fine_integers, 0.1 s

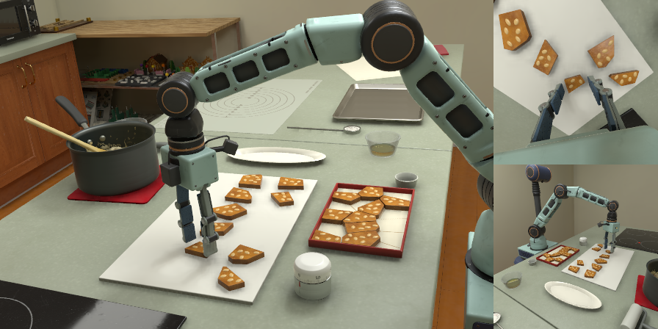R 577 148 44, 0 0 -100, -87 50 0, 59. Base. Camera 130 945 574, 36 -85 -39, -93 -36 -8
57659,14832,4412,-15686,27213,-75,5858,0,0,0

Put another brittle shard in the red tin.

57713,14747,3712,-15692,27196,-85,5857,-5,-14,0
